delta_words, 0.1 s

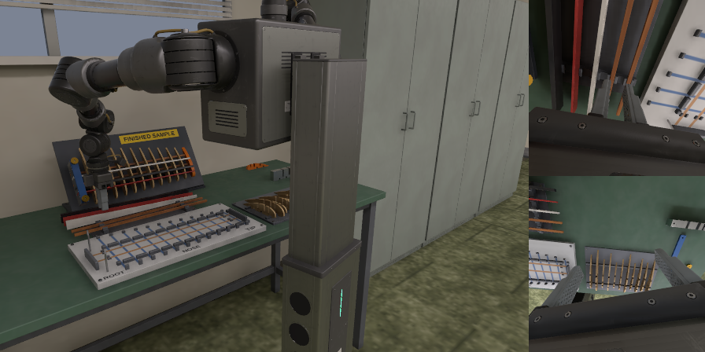R -85 244 1593, 0 100 0, 51 0 86, 110. L -532 474 1207, 0 100 -1, 65 -1 -76, 20. Base. Camera 1383, 0 29 96, 100 0 0

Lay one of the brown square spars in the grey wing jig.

R right 0 L right 47 down 7 away 26 tipaway 0 B500500500
